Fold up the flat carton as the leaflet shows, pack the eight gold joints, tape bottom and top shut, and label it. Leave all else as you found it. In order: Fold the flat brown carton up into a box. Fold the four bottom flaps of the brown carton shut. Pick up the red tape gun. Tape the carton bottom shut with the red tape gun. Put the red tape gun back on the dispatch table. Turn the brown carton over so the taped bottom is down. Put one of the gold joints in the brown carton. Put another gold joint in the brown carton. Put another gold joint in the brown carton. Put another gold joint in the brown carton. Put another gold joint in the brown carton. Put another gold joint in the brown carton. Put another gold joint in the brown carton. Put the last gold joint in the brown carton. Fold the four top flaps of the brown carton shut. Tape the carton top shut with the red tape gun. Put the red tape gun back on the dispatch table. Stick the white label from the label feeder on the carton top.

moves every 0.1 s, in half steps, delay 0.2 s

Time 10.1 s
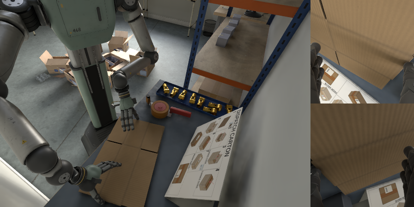C546 R458682310548586518523468592126t500421643i523574647m500574647r477574647e373586343 L476679386530579447520549585126t500579643i523426647m500426647r477426647e496637491

R502484513501500497500t500504502i500497500m500497500r500497500 L499496510494498499500t500492502i500504500m500504500r500504500
R504460521503502493500i500493500m500493500r500493500 L504494524489496498500t500489502i500507500m500507500r500507500
R504446524505504489500i500491500m500491500r500491500 L507492532483494499500t500487502i500509500m500509500r500509500
R503442522511506488500t500505502i500490500m500490500r500490500 L505490530477492501500t500486501i500510500m500510500r500510500
R504446521514506486500t500513505i500499501m500499501r500499501 L505490526475490502500t500489501i500510500m500510500r500510500
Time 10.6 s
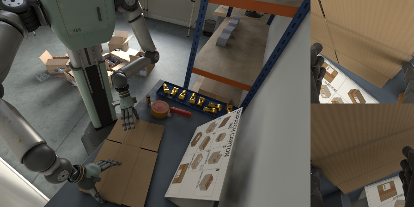C546 R458677311551584518523466591126t500420643i523568647m500568647r477568647e366584342 L477679389532576444519553583124t500573644i523432647m500432647r477432647e498636494

R506448520514506486500t500526509i500495503m500495503r500495503 L507492522473488503500t500495501i500511500m500511500r500511500
R505450523516506487500t500540510i500489504m500489504r500489504 L509492521473488503500t500503501i500511500m500511500r500511500
R507454529517506486500t500544508i500485503m500485503r500485503e472496502 L506494520475490502500i500511500m500511500r500511500
R511458538519506485500t500542505i500488501m500488501r500488501 L506498520473488503500i500511500m500511500r500511500
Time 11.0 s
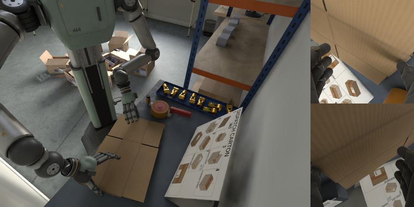C546 R459665314560577522524456587121t500423645i523562649m500562649r477562649e358583342 L479677394536566434513567573106t500568644i523445647m500445647r477445647e498636503

R514462546520506487500t500534503i500494500m500494500r500494500 L504502521472486504500t500487502i500501500m500501500r500501500
R516464557526506485500t500527503i500501499m500501499r500501499 L504504521470486505500t500473503i500504500m500504500r500504500e486502533
R519464562537506483500t500522503i500506499m500506499r500506499 L506504520467486508500t500461501i500510500m500510500r500510500e477502542
R519468562544508483500t500518504i500508499m500508499r500508499 L505500511461484509500t500459500i500513500m500513500r500513500e466506539
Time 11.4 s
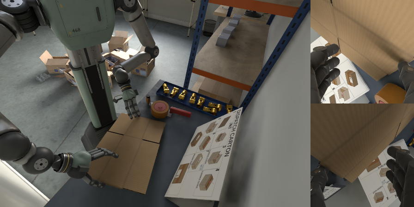C546 R459654316570567523526445580101t500430647i523549651m500549651r477549651e350582343 L480675400543554428505578562095t500566645i523454647m500454647r477454647e496636510

R518474553546512482500t500517502i500500498m500500498r500500498 L504490499459482510500e458510530
R510486548544512483500t500518500i500497498m500497498r500497498 L501482494461482509500t500472499i500504500m500504500r500504500e452510522
R510482529539516483500t500511498 L503488505467480508500t500518499i500493500m500492500r500492500e448508523
R509484532538518485500t500491496i500508498m500508498r500508498 L502488511468480509500t500511497i500491499e445508522
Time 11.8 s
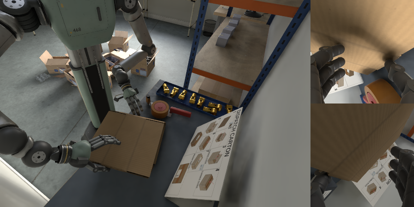C546 R463647326580550534524423559087t500447649i523552649m500552649r477552649e345587346 L482674402549539422493591541052t500535647i523465647m500466647r477466647e487638518

R509488535536518486500t500486495 L504488514469480511500t500510496i500493499e442508521
R508494531537518487500t500485496i500508499m500508499r500508499 L506490516471480510500e447508514
R507500524537520487500t500491496 L503492512473480510500t500496497i500499500e448508505
R507508522539518491500t500496498 L505494511474482512500t500494499e451504509
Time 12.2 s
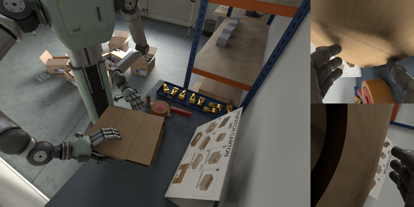C546 R464644331587535534522409536101t500438645i523558647m500558647r477558647e340595351 L482672405558527423483596522076t500551645i523457646m500458647r477458647e475639522

R508510519541512492500t500500499 L503494512474488512500t500493500e464500512
R508512516541508492500 L504494514476492514500t500493501e482498512
R507514514537506495500t500502501 L507492514477494513500t500493501
R504514514533506495500t500504502 L505492511479494512500t500493501i500501500
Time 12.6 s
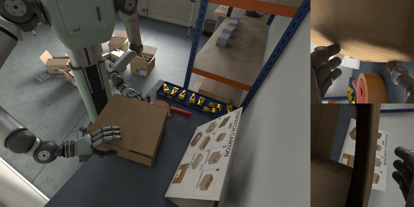C546 R465646334593520531519402506109t500433642i523560647m500560647r477560647e339603356 L483671408564519425474597502074t500549643i523456646m500457647r477457647e468639525

R506512513527506497500t500505503 L503492508483494511500t500494501
R505510511521504498500 L501494504489496509500t500495501i500503501
Rt500504502 Li500505501
hold
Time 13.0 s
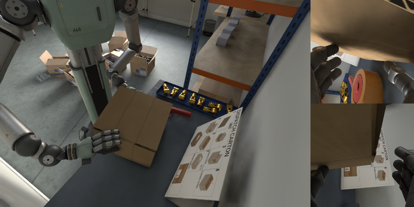C546 R466648335595511530517403483105t500437644i523560647m500560647r477560647e340608359 L484670411566514426466593487069t500544644i523453646m500457647r477457647e467639527

Rt500502501 L501498497i500507500
hold
Rt500503501i500497500m500497500r500497500 L498480494t500499500i500504500m500503500r500503500e494500502
Rt500506500i500494500m500494500r500494500 L495450489i500507500m500507500r500507500e481498508
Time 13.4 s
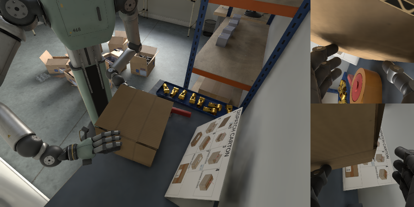C546 R466649335595511530517403483104t500439645i523560647m500560647r477560647e341608359 L485670411566514426465593486069t500543645i523453647m500457647r477457647e467639527

Rt500510500i500491500m500491500r500491500 L495426482i500510500m500505500r500505500e482500502
Rt500511500i500490500m500490500r500490500 L492416474i500512500m500505500r500505500e488506489
Rt500509500i500489500m500489500r500489500 L491416468m500505500r500505500e488510474
Rt500508500i500489500m500489500r500489500 L489418462
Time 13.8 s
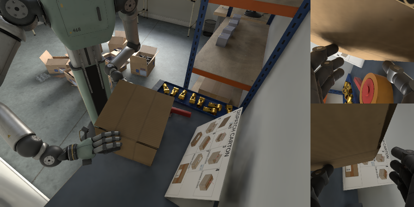C546 R466649335595511530517403483090t500444645i523551647m500551647r477551647e340608359 L484656408566514427465593486063t500543645i523454647m500462647r477462647e463638528

Rt500509500i500489500m500489500r500489500 L488426457
Rt500511500i500488500m500488500r500488500 L487432456i500512500
Rt500512500i500495500m500495500r500495500 L489444462t500493500i500502500m500504499r500504499
Rt500511500i500495500m500495500r500495500 L492458469t500480497i500505499m500511498r500511498
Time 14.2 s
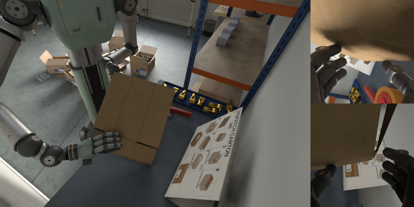C546 R466649335595511531517403482067t500451645i523536647m500536647r477536647e341608359 L481638398566514426465593487058t500542645i523463647m500466647r477466647e458641520

Rt500510500 L496484491t500468492i500510498m500516496r500516496
Rt500502500i500499500m500499500r500499500 L503512515499500498500t500476493i500509498m500512497r500512497
Rt500508499i500494499m500494499r500494499 L509542535t500510503i500501501m500491502r500491502
Rt500518497i500489498m500489498r500489498 L509544532t500522506m500487503r500487503
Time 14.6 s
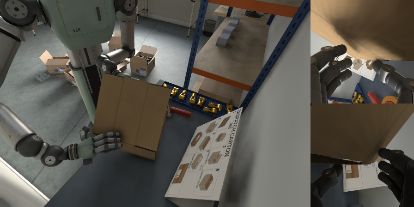C546 R466649336595510531516403482057t500459645i523534647m500534647r477534647e341609359 L481636396566514426466593487019t500517640i523470645m500480644r477480644e456642517

Rt500526494i500486497m500486497r500486497 L504520517t500526506
Rt500501501i500504501m500504501r500504501 Lt500519502e508500497
Li500499500
Rt500487503
